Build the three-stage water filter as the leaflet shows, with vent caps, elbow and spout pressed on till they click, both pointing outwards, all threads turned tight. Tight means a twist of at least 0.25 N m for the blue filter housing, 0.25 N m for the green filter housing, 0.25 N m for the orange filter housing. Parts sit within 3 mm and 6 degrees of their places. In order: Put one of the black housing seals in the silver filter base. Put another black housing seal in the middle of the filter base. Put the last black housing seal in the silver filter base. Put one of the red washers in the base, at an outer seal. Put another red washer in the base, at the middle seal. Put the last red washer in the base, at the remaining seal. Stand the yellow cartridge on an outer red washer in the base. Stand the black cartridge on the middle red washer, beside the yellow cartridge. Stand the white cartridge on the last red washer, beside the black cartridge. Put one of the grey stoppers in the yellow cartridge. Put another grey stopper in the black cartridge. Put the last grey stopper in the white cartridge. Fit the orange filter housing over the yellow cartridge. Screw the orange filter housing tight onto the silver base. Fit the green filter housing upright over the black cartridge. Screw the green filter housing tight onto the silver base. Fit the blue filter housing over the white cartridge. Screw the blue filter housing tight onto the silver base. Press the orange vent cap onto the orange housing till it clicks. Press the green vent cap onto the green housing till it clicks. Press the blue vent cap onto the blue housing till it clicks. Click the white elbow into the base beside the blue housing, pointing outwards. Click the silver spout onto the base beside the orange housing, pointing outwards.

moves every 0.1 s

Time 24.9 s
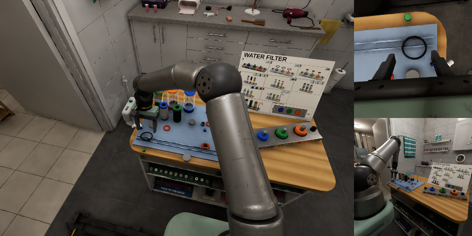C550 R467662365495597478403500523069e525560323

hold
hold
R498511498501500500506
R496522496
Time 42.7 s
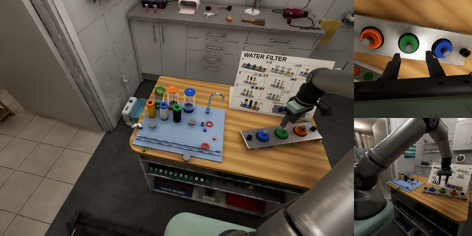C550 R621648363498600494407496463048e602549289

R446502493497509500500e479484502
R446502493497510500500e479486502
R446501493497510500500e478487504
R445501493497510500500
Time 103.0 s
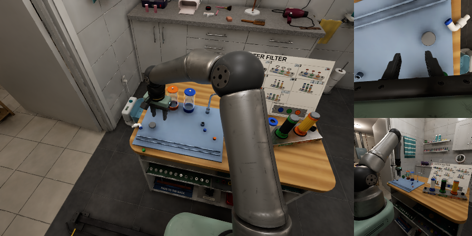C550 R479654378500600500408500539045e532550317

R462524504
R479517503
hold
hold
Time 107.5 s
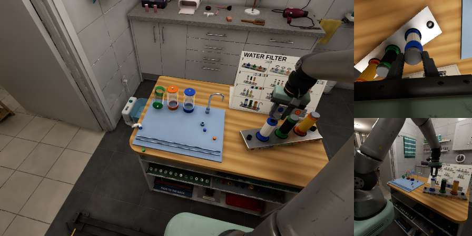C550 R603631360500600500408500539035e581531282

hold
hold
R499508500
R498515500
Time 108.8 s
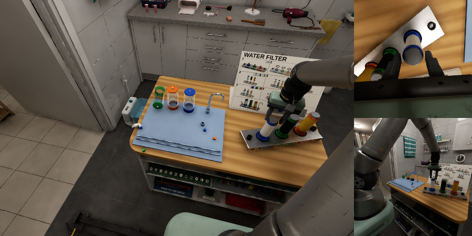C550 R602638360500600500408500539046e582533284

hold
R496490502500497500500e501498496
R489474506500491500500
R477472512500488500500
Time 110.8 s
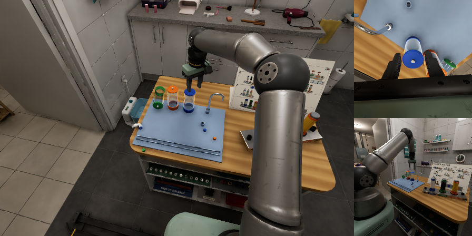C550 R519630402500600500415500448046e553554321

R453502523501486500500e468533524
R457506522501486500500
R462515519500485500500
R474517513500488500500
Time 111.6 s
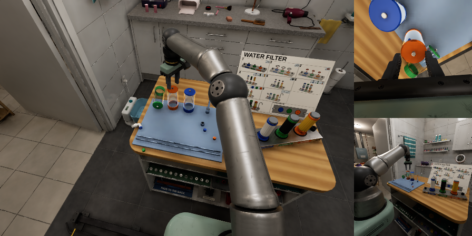C550 R497636414500600500432500427046e535574332

R500502499500500500527
R499505499
R498506500
R499507500
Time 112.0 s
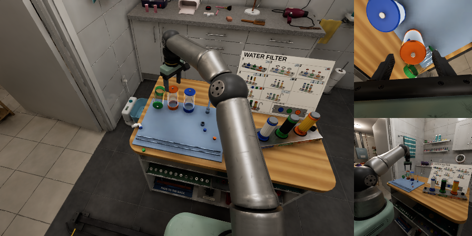C550 R497637413500600500432500427073e535574332

R499512500
R499517500
R499518500
R500517500
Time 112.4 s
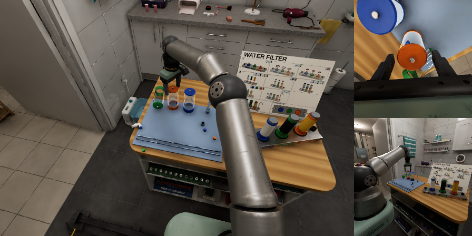C550 R496644413500600500432500427073e536576333

R500511500
hold
hold
hold
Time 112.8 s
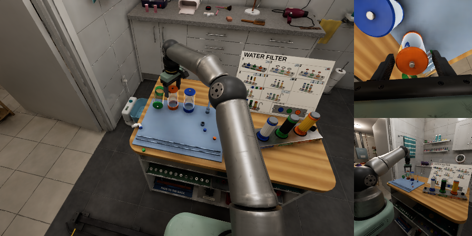C550 R496647413500600500432500427073e536576333

R500500500
R500500500500500500476
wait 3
R500500500500500500492
hold
hold
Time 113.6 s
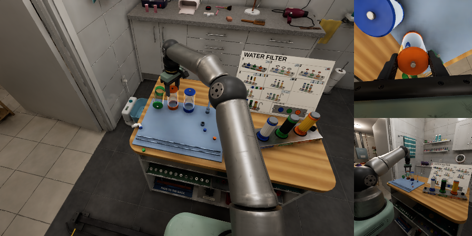C550 R496646413500600500432500427056e536576333

R500477500500496500500
R500454500500491500500
R500444499500489500500
R501447500500488500500
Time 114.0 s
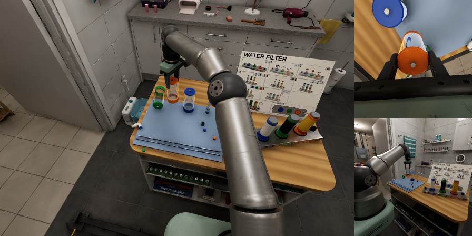C550 R496630413500600500441500419056e534572331

R504448499500487500500
R509448497500486500500
R519452494500484500500
R528459491500483500500
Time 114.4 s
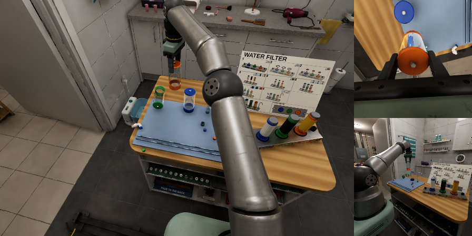C550 R501607412500600500460500408056e532568329

R539469489500484500500
R545480487500484500500e546469484
R549489485500485500500
R551496484500487500500
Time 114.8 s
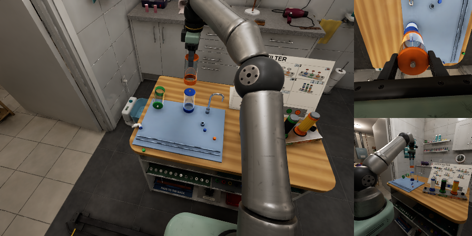C550 R520598406500600501484501401056e549555322

R551500484500488500500
R551500485500488500500
R551501485499487500500
R551501485500487500500e533491481
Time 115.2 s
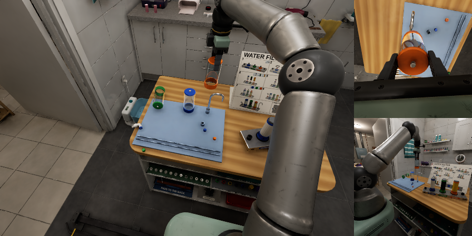C550 R543598399500600500504500400056e566547312

R551501485500488500500
R551501485500488500500
R550501485500488500500
R551501484500488499500
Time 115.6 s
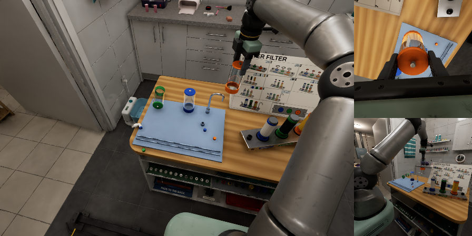C550 R566599392500600501523501403056e579544303

R551501485500488499500
R551501485500488500500
R551501485500488500500e525503485
R551501485499488500500
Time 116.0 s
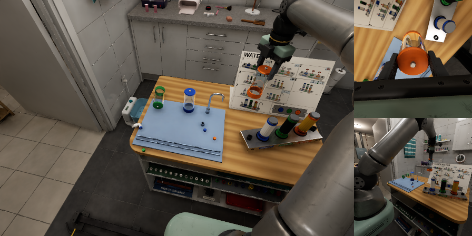C550 R589599386500600501541501409056e590544295

R551502485499488500500
R551502485500488500500
R551501484500487499500
R551501485500487499500
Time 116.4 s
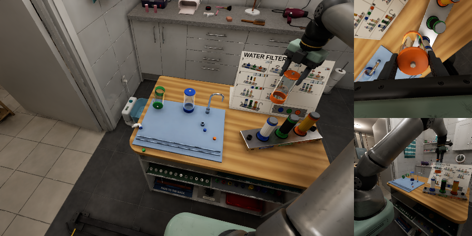C550 R612600379500600500558500419056e598546289

R551501485500488500500
R551501485500488500500
R550502485500488500500e519515494
R549503485500488500500e519517496
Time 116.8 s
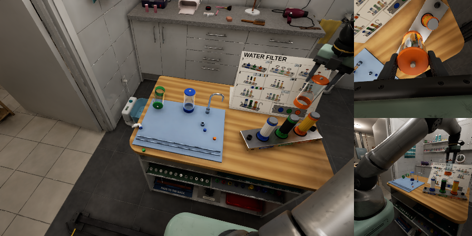C550 R635601372500600500573500431056e607552286

R545511486500487500500e517518497
R537518489500487499500
R521513494500492499500
hold
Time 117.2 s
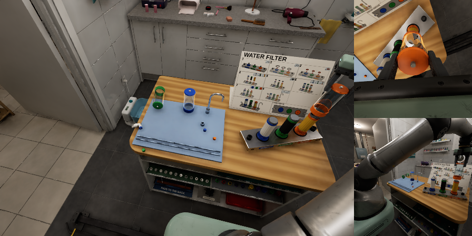C550 R650606367500600500583500445056e612558285

hold
hold
R500509501
R500519502
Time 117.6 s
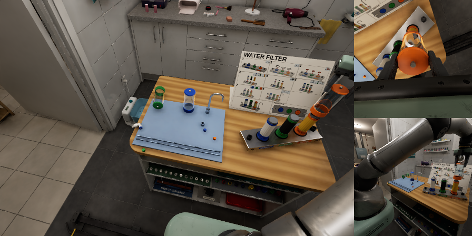C550 R650608367500600500583500445056e613558285

R501526502
R500529501
R499537500
R500543500
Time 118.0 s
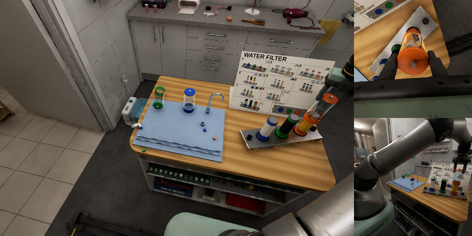C550 R650622368500600500583500445056e616561284

R501541500
R500536500
R499526500
R500515500e505507498
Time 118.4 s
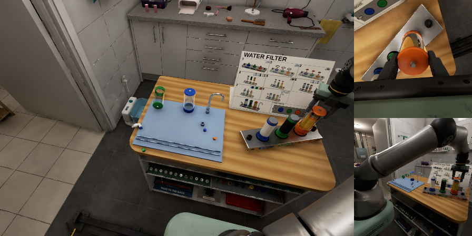C550 R650638368500600500583500445056e619566284

R500506499
R500506499
hold
hold
R500497499
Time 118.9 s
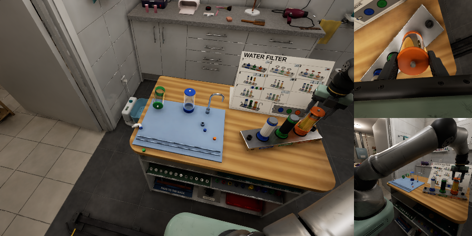C550 R650638368501600500583500445056e619567284

R500488499
R500479500
R500477500
R500479500
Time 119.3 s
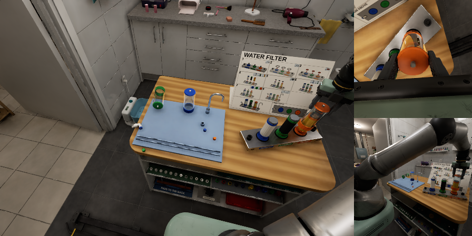C550 R650630368500600500583500445056e618564283

R500478500
R500478500
R500479500
R500479500
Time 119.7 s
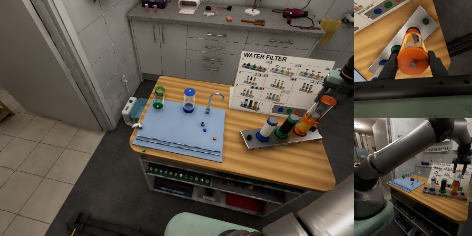C550 R650620368500600500583500445056e616561284

R500479500
R500479500
R500480500
R500480499
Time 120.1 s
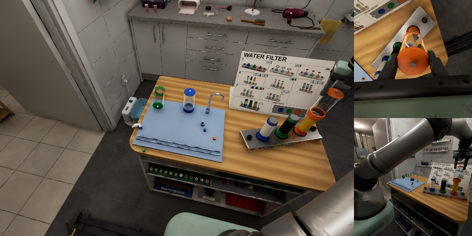C550 R650611368500600500583500445056e613559285

R500481500
R500487500
hold
hold
hold
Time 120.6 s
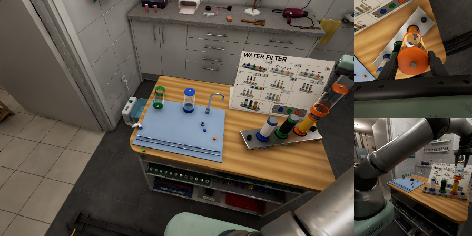C550 R650607368500600500583500445056e612558286

hold
hold
R501506500
R501512501
R501513501e505506496
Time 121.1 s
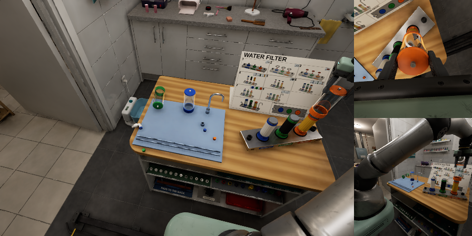C550 R651609368500600500583500445056e613559286

R500510500
hold
R499501500
hold
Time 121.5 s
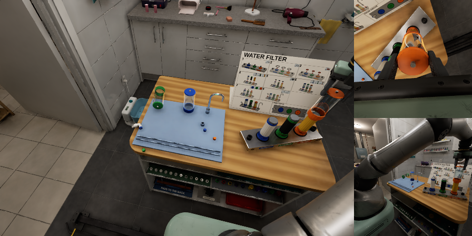C550 R651612368500600500583500445056e614560285

hold
R500516500
R500532500
R501540500
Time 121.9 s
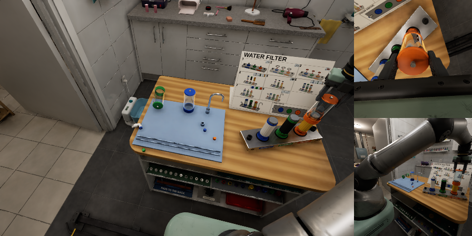C550 R651622368500600500583500445056e615561284

R500540500
R500536500
R500531501501499500500
R499521500
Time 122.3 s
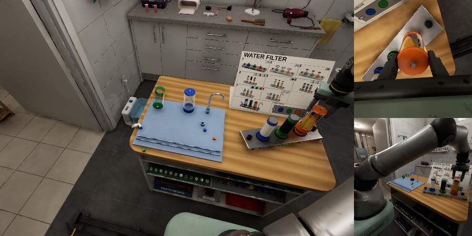C550 R651637368500600501584500445056e619566284

R500514499
R500507500
hold
hold
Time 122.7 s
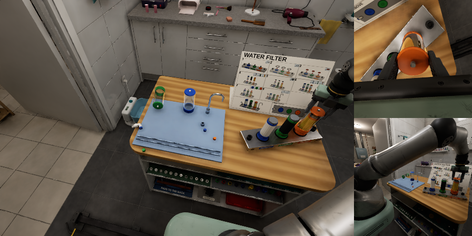C550 R651638368501600501584500445056e619566284

hold
R501497499
R501488499
R500479499
R499477500e497495500
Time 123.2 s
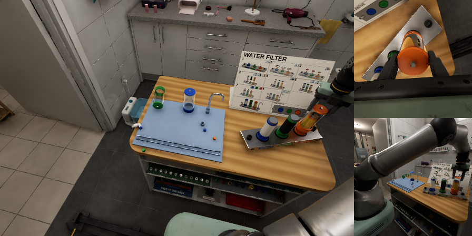C550 R651633368500600501584500445056e618564283

R500478501e497496500
R501479500e496495501
R500479500e496494501
R500479500
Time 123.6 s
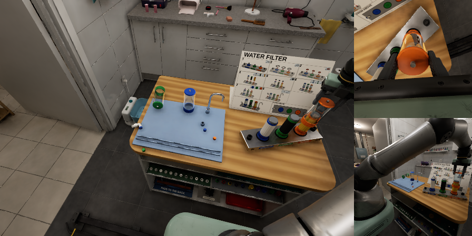C550 R651624368500600501584500445056e617562283

R500479500
R499479500
R499479500
R500479500
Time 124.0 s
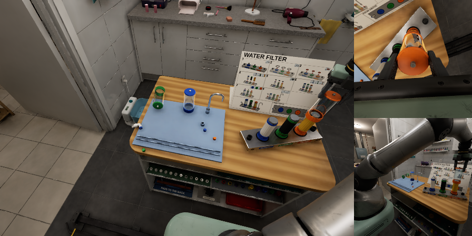C550 R651614368500600501584500445056e614560284

R500479500
R500481500
R500488500
hold
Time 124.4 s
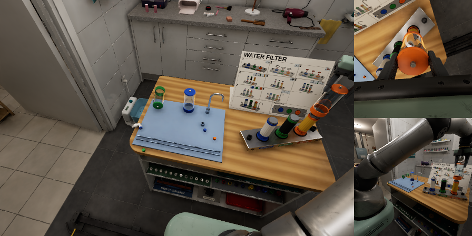C550 R650607368500600501584500445056e612558286

hold
hold
R500506500
R500512501500501499500
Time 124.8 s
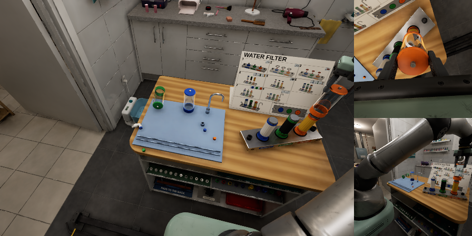C550 R651609368501600501584500445056e613558286

R500513501
R499510500
R500505500
hold
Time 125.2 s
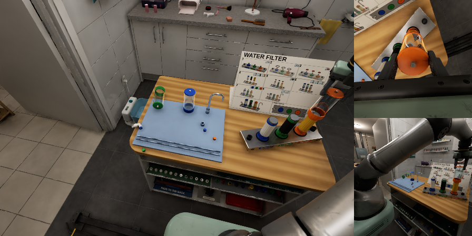C550 R650612368501600501583500445056e613559285

hold
hold
R500516500
R500532500
R501540500e511512495
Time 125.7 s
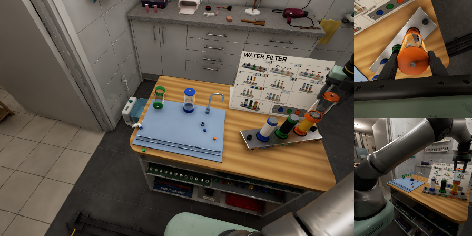C550 R650619368501600501583499445056e615560284

R500540500
R500537500
R499531500
R500521500
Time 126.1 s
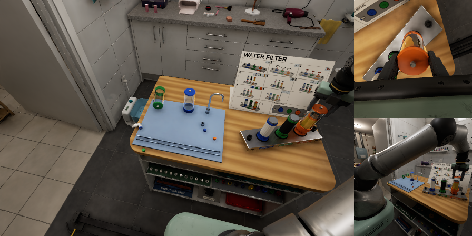C550 R650636368501600501583499445056e619565283

R500513500
R500507499
hold
hold
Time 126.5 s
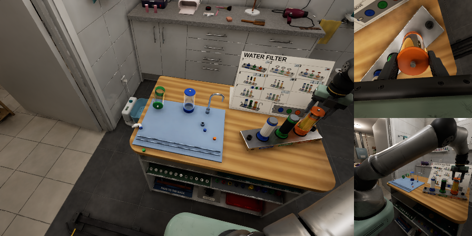C550 R651638368501600502583500444056e619566283

R500501500
R500497499
R500496498
R499496497
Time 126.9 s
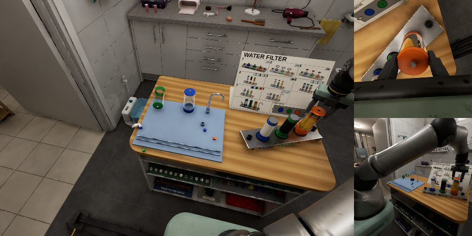C550 R650637368501600501583500445056e619566283

R499501498
R500505499
R500506500
R500504500
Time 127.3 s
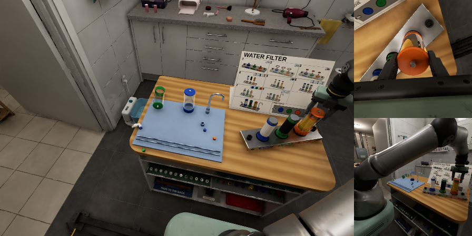C550 R650639367501600501583499445056e619566283

R500502500500500501500
R500502500499500501500
hold
hold
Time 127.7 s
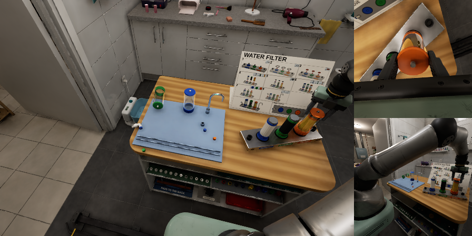C550 R650639367501600500583499444056e619566283

R500502500500523501500
R500502500500546501500e496497504
R500502500500553501500
R500502500500554501500
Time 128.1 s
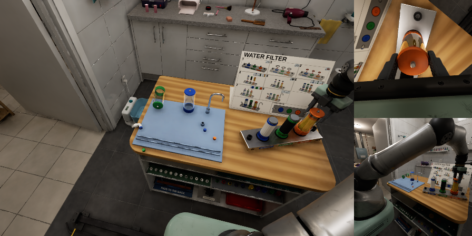C550 R650639367501600500533500405056e617564284

R500502500500555501500
R500501500500555501500
R500501500501555501500
R500501500501554500500e494494504
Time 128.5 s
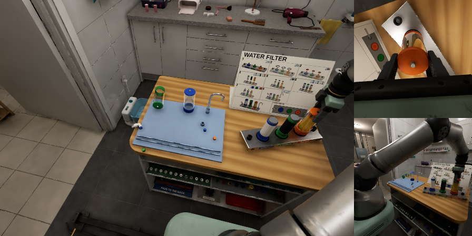C550 R650639367500600500450500413056e613560287

R501501500500554500500
R501501500500554500500
R500501500500554500500
R500501500500554500500
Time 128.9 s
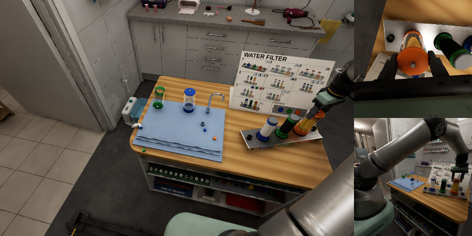C550 R650639367500600500402500479056e609558290

R500501500500554500500
R501501500499554500500
R501501500499553500500e493498507
R500501500500554500500
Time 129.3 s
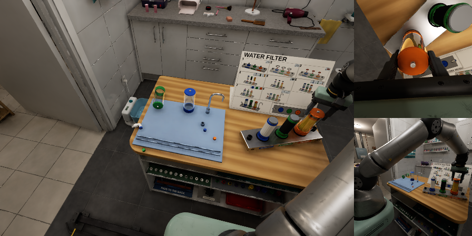C550 R650639367500600500419500558056e605555293

R500501500500554500500
R500501500500554500500
R500501500500554500500
R500501500500554500500
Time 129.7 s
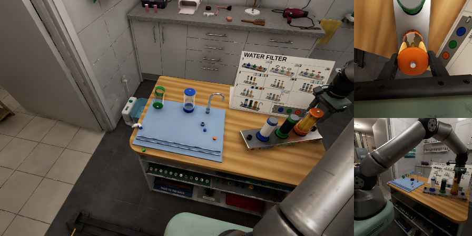C550 R650639367500600500489500599056e600553297

R500500500500554500500
R500500500500554501500e493500507
R500500500500554501500
R500500500500554500500
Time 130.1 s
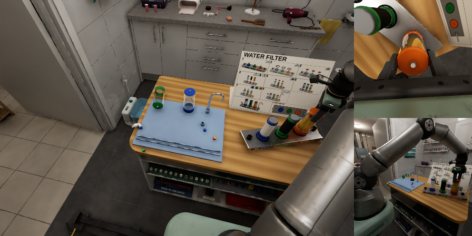C550 R650639367500600501567500575056e596553300

R500500500500554500500
R500500500499553500500
R500500500499553500500e493502507
R500500500499554500500
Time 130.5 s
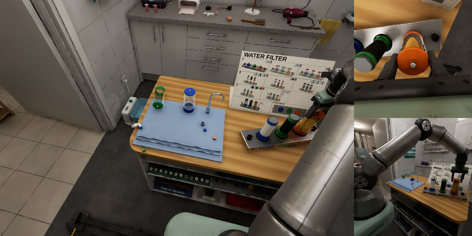C550 R650639367500600500600500501056e592553304

R500500500500554500500
R500500500500550500500
R500500500500531501500
hold
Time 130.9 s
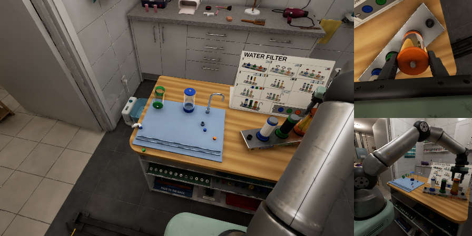C550 R650639367500600500584500445056e588553307

hold
hold
R500500500500500501511
hold
hold
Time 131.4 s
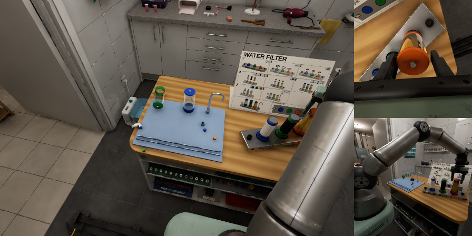C550 R650639367500600500584500445067e588554307

hold
R500500500500487500500
R500500500500465500500
R500500500500451500500
